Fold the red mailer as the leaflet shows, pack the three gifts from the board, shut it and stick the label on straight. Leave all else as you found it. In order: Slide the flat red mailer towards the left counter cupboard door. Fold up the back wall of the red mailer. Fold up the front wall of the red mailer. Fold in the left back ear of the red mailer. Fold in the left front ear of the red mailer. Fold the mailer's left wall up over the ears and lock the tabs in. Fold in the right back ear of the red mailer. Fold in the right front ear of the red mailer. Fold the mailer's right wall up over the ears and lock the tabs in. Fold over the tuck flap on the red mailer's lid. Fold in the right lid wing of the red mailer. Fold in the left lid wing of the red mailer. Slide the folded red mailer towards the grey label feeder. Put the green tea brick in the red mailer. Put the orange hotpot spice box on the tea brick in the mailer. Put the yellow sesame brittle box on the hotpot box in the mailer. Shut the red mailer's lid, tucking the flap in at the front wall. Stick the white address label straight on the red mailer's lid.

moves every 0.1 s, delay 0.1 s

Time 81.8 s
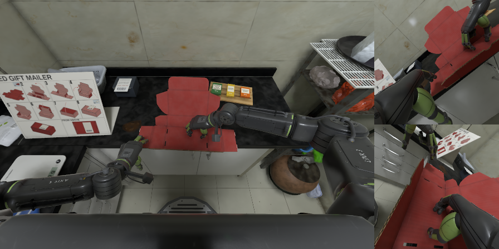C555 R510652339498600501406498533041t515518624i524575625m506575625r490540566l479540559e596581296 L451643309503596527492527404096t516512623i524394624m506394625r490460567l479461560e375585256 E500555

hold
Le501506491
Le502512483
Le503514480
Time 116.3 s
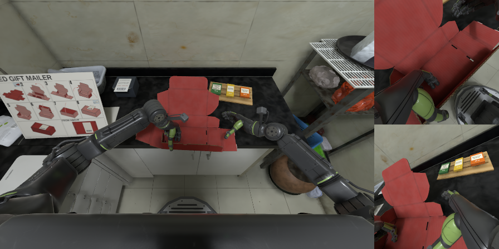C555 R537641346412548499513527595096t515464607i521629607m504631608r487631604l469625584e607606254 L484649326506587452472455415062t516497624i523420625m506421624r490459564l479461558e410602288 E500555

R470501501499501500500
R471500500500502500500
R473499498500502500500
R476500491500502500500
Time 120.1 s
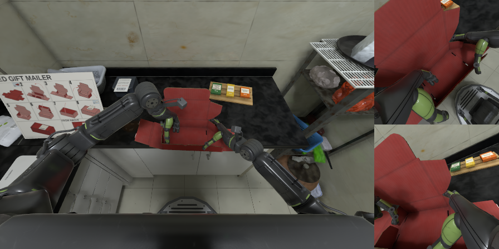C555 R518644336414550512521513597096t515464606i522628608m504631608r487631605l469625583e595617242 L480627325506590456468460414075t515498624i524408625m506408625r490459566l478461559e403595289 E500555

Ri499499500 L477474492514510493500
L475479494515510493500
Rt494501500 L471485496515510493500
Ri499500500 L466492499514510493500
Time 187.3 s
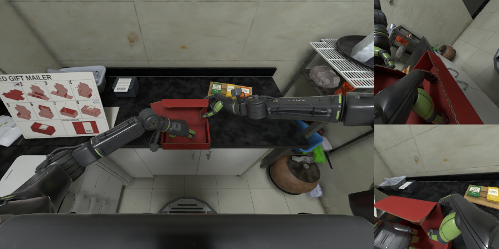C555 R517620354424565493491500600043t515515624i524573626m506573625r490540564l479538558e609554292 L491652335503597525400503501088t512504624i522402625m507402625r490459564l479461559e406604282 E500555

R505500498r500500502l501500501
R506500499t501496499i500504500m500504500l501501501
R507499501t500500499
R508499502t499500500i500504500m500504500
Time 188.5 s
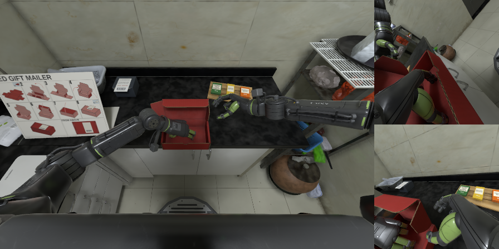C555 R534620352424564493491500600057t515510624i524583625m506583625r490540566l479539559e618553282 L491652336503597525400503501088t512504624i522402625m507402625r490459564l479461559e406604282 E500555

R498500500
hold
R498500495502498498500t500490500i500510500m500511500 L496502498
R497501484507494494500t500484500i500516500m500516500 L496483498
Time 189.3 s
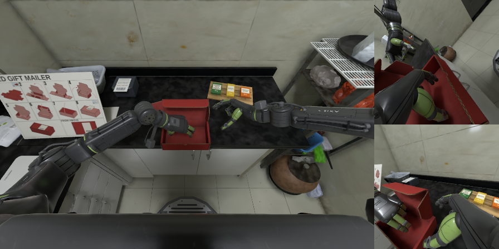C555 R533622340433574494475486596089t515495624i524598626m506598625r490540566l479539559e622553275 L490638332503597524400502501062t516488626i523410627m506412625r490459564l479461558e401599283 E500555

R495503469513487494500 L475472482t499498499i501505499m500512501
R495504469513487495500 L470475481t500494499i500509499m500512500
R494503473513487495500 L472480484498497499500t500492500i500510500
R491504481513488495500 L479488492494491496500t500501499i500508500
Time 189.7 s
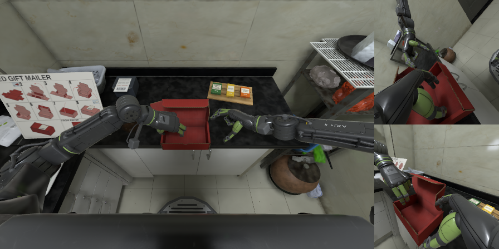C555 R532623328441581497455471585089t515494624i524598626m506598625r490540566l479539559e625557268 L479626325503597524400503501052t515487625i524417625m506423626r490460566l479461560e390593277 E500555

R491503490509491496500 L489495499494490496500t501483497i499507499m500511497r500500498l500500499
Lt500498500i500503500m500503500r500499500l500501500
hold
Lt500503501i501502500r500500501l501500501
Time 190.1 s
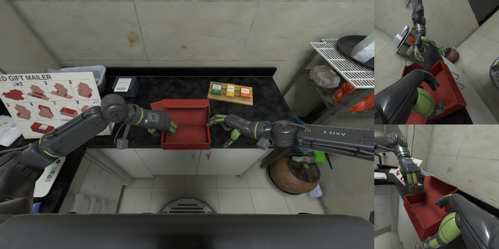C555 R529625324446584500446465576089t515494624i524598626m506598625r490540566l479539559e625559268 L475624324505598519401506490037t515479624i523425625m506429625r490460566l478461559e388592275 E500555

Li500502500
R499499498 L499499498t500499500
R499499497501499499500 L498498499500499499500
R495500498504497498500 L496498500498496498500
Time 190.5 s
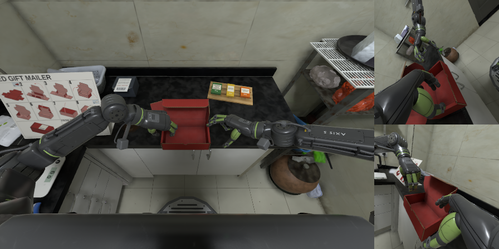C555 R529625324446584500446465576089t515494624i524598626m506598625r490540566l479539559e625559269 L475624324504598519401506490039t515480624i524426625m506426625r490460566l479461560e388592275 E500555

R488503501509493496500 L492497501494490496500
R482505504513491493500 L489496502492486494500
R480505505515491491500 L487496502491485494500
R481505504514491490500 L486496502491485494500
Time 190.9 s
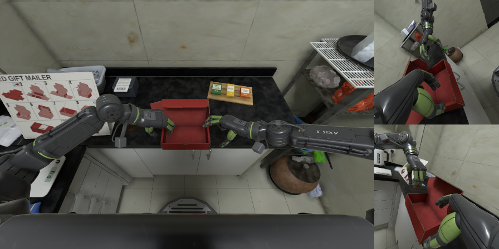C555 R524627325452587507435459564089t515494624i524598626m506598625r490540566l479539559e621560275 L472623324509599511404511474039t515480624i524426625m506426625r490460566l479461560e384591271 E500555

R482505503513492489500 L487496501491485493500
R482504503513492488500 L487497501491485493500
R483504503511491488500 L487497502491485493500
R485504503510490487500 L487498503491485494500
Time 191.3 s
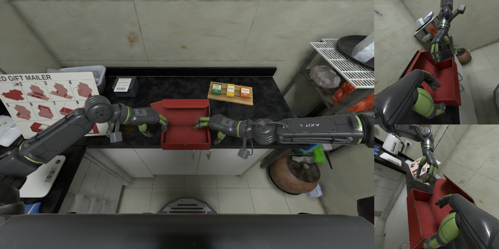C555 R517629328466592519421461547089t515494624i524598626m506598625r490540566l479539559e613553288 L467622325518598499414515452039t515480624i524426625m506426625r490460566l479461560e381589266 E500555

R486504503510490486500 L487499505490485494500
R486504503509490486500 L488500506490485493500
R487503503507489487500 L488500507491485492500
R488503502505487487500 L488501507491485492500
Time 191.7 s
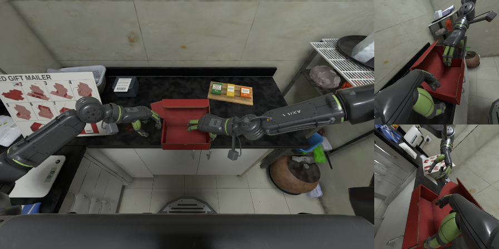C555 R511631330481594528408473529089t515494624i524599626m506598625r490540566l479539559e599542300 L462622327529595490429514431039t515480624i524426625m506426625r490460566l479461560e378588261 E500555

R489503502505487487500 L488501507491486493500
R489503502505486487500 L488501507491486493500
R489502502505486487500 L488502507491486492500
R491509504503489490500 L489502506490486491500
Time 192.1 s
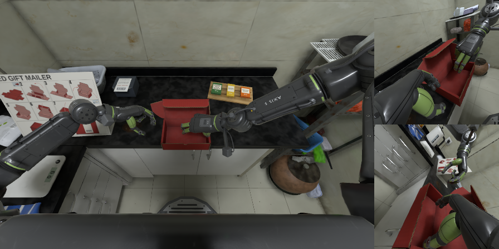C555 R506633332493594532401490507089t515494624i524599626m506598625r490540566l479539559e582531307 L457622331542589485447511416039t515480624i524426625m506426625r490460566l479461560e377587258 E500555

R494523508501495495500 L488502505490486492500
R497534510 L489502505491486492500
R499537509 L490502505491486491500
R500532505e496533505 L492502512492491493500
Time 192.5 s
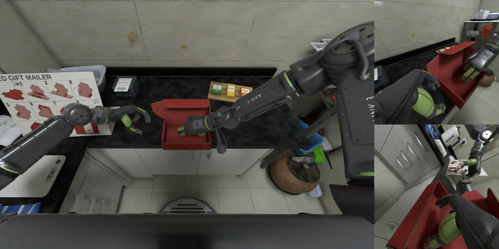C555 R504644335498594534400498500089t515494624i524599626m506598625r490540566l479539559e577542311 L452624333557580483467504406039t515480624i524426625m506426625r490460566l479461560e376586254 E500555

R500521501 L496501527496499496500
R500512500 L501499539499506498500
R501510500 L504499544500508499500
R502512500 L504500544500508499500
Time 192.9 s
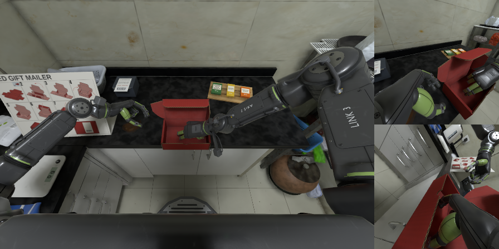C555 R503651337497594534400497500090t514493624i523598626m506598625r490540566l479539559e576548312 L450624347562576478467500406039t515480624i524426625m506426625r490460566l479461560e384593268 E500555

R503512500500500499500t501503501 L503500544500508499500
L506500541500508499500
Rt502504501i502502500 L512500536500507499500
R503512501t503504501 L513500526500505500500
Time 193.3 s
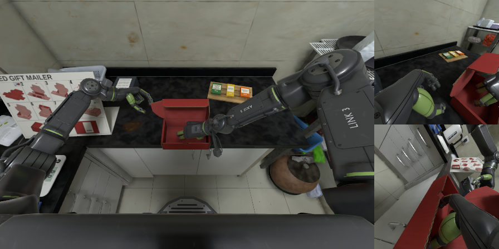C555 R503651337497594534400496500090t513493624i522598626m506598625r490540566l479539559e576548313 L452625364560574470456500410039t515480624i524426625m506426625r490460566l479461560e399593287 E500555

Ri503502499 L507500512
Rt503505501i503502499 L501500503
Rt503505501
Rt503505501i503502500
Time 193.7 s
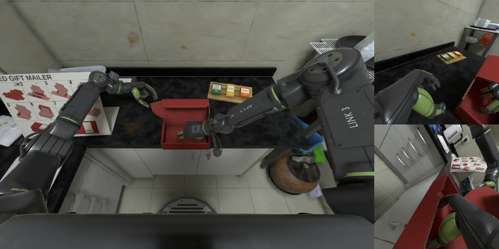C555 R503651337497594534400497500090t514493624i523598625m506598625r490540566l479539559e575548313 L455625369559575469453500412039t515480624i524426625m506426625r490460566l479461560e402592291 E500555

hold
Rt504506501
Rt504506502 L501500502
hold
hold
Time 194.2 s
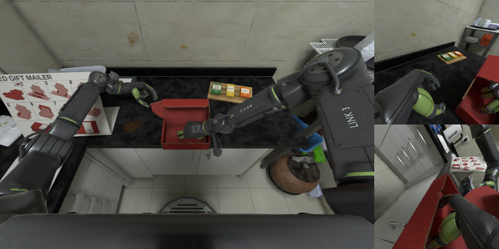C555 R503651337497594534400497500090t515494624i523599625m506598625r490540566l479539559e575547313 L455625369559575469453500412039t515480624i524426625m506426625r490460566l479461560e402592291 E500555

Ri503502500 L500500501
Rt504506501
hold
L502502501
L505504501
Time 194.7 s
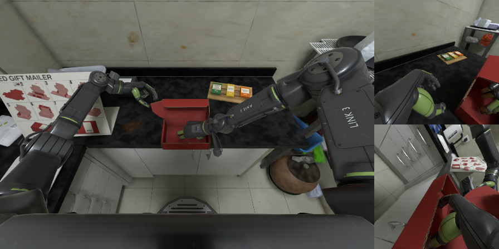C555 R503651337497594534400497500089t515494624i524599625m506598625r490540566l479539559e575547313 L455625370559575469453500412039t515480624i524426625m506426625r490460566l479461560e402592291 E500555

Rt503507501 L514506499
L523507497
L528508497
Ri502501500 L527507496
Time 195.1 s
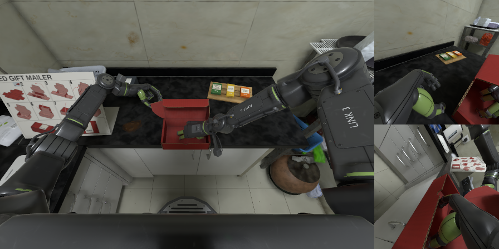C555 R503651337497594534400497500089t515494624i524599625m506598625r490540566l479539559e575547313 L464628369559575469453500412039t515480624i524426625m506426625r490460566l479461560e405595291 E500555

L513504490500499500500e495505492
L499502482499498499500e483504483
L492501478499496498500
L493501476499494497500
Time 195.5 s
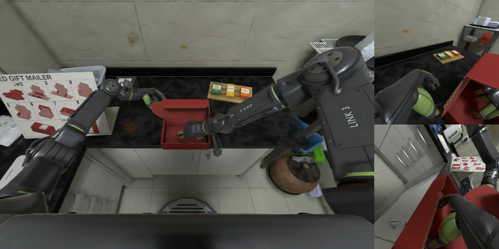C555 R503651337497594534400497500089t515494624i524599626m506598625r490540566l479539559e575547313 L466629362561574470456500410038t515479624i524426625m506426625r490460566l479461560e400597285 E500555

L497502477498489497500
Rt504508502 L502502477498485496500
L506500480498483496500t501506501
L510496484498482496500t502509501
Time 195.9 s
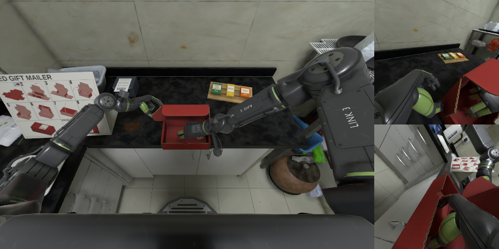C555 R503651337497594534400497500089t515494624i524599626m506598625r490540566l479539559e575547313 L467629353569570483475501403033t513475624i524426625m506426625r490460566l479461560e391599272 E500555

L515492491498485495500t503509501
L519489498499490495500t504508501
Ri502501499 L521487505499495497500
L519487508499497498500
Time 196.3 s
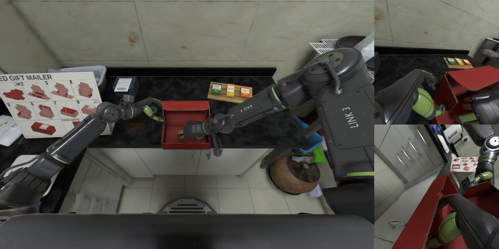C555 R503651338497594535400497500089t515494624i524599625m506598625r490540566l479539559e575548313 L474624351576565493491500400043t514484625i524426625m506426625r490460566l479461560e391601270 E500555

Rt504509501 L512492507t503500500
Lt503498500
L502499502t503497500
Lt503496500
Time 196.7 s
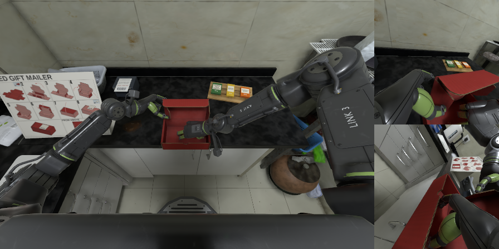C555 R503651338498594535400497500090t515494624i524600625m506598625r490540566l479539559e575547313 L477622353576564494492500400043t515485625i524426625m506426625r490460566l479461560e393602271 E500555

Ri502499501 L501500501t503496500
Lt503496500
Lt501497500m500501500
Rt504510502 L502500502t500493499i500503500m500503499r500500499l500500499
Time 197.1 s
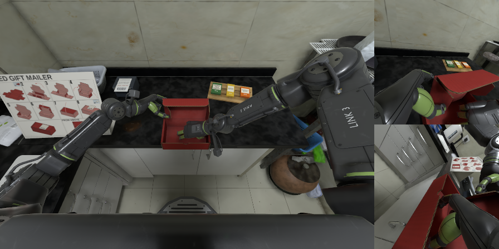C555 R503651338497594535400497500090t515494624i524599625m506598625r490540566l479539559e575547313 L477622353576564494492500400041t516482625i524426625m506427625r490460566l479461560e393602271 E500555

L503499503t500492499i500504500m500504499r500500497l500500498
L504498504t500492498i500504499m500504499l500500497
L505499504t501493499i500503499m500503500r500500497
L505499503i500503500m500503500l500499498
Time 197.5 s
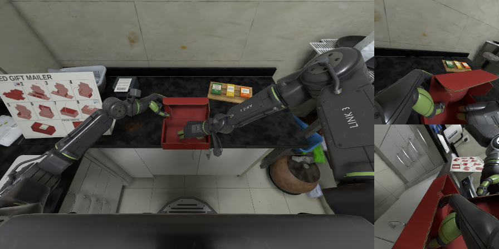C555 R503651338497594535400497500089t515494624i524599625m506598625r490540566l479539559e575547313 L478622354576564494492500400031t514477624i523431625m506431624r490460563l479461557e395602273 E500555

Ri502499501 L504499503i500502500r500499498l500499498
Ri502498501 L504498503500501500500t501495500i500502500m500502500r500499498
Rt504510502 L504498503i500503500m500502500r500499498l500500498
L504499503500500500500t501495500
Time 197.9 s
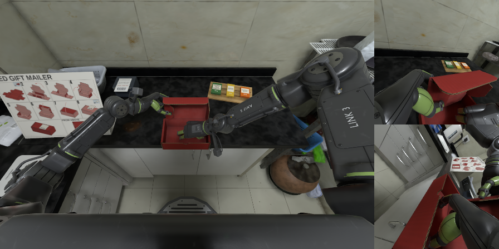C555 R503651338497594535400497500089t515494624i524599626m506598625r490540566l479539559e575547313 L480621354576564493491500400025t514474624i524433625m506434624r490459561l478460555e396602274 E500555

Ri502498500 Lt502494499i500503500m500503500
L502500502t502493498i500504499m500503499r500499498l500499499
Lt502493498i500504499m500504499r500499497l500499498
L501500502t501494499
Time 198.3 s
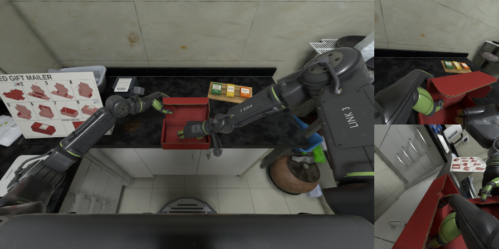C555 R503651338497594535400497500089t515494624i524599625m506598625r490540566l479539559e575547313 L481621355576564493491500400018t515469623i524436625m506438624r490458559l478459553e396603275 E500555

Rt505511502 L501500502r500499498l500499498
L501500502i499503499
L501500502t500496499i499503500m500501500
Lr499500499
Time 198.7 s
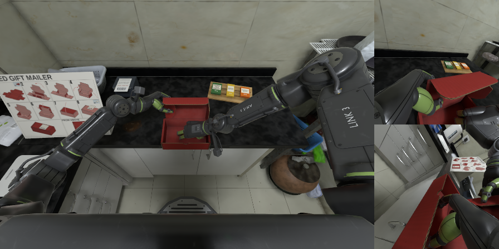C555 R503651338497594535400497500089t515494624i524599625m506598625r490540566l479539559e575547313 L481621355576564493491500400014t514468623i523438624m506439624r490457557l478458551e397603275 E500555

Lt501495499m500502500
Li500503499
Rt505511502
Lt500495499i500503499m500502500
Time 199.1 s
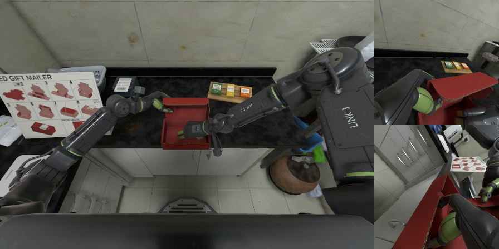C555 R503651338497594535400497500089t515494624i524599625m506598625r490540566l479539559e575547313 L481621355576564494491500400011t515466623i523440624m506441624r489457556l478458551e397603275 E500555

Lt500496499i500502500m500501500
Ri501497500 Lt500496499m500501500
Lt501491498i500505499m500503499
L499500499t502482494i499509497m499508497r500500501l501500501
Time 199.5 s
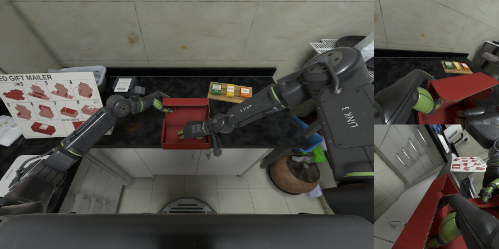C555 R503651338498594535400497500089t515494624i524599625m506598625r490540566l479539559e575547313 L481621355576564494491500400008t515465623i523441625m506442624r489457556l478458551e397603275 E500555

Lt502481493i499510497m499508497
L498500499t501482493i498511496m499510496l501500500
Ri502496501 L497500499t501490497i499506498m500505498r500500499
Ri502496502 L497501498t500499500i499500500m501500500r500500499l500500499
